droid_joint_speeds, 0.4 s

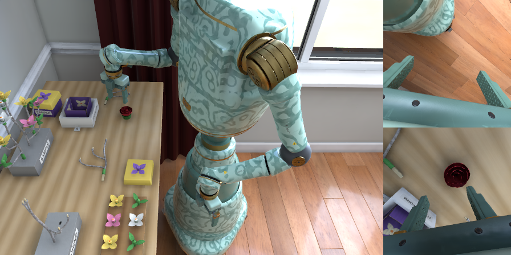R joints -5 17 7 116 73 -140 19, 308 -334 890, 0 1 -100, -61 79 1, 66. L joints -22 19 -24 96 28 -78 49, 157 220 691, -1 0 -100, 0 100 0, 110. Torso joints 448. Base. Camera 536 736 1752, -35 -62 -70, -89 45 4

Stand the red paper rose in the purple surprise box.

[-0.17, 0.04, -0.08, 0.18, -0.02, 0.05, -0.36, 0.40, 0.00, 0.00, 0.00, 0.00, 0.00, 0.00, 0.00, 0.00, 0.001, 0.000, 0.000, 0.000]
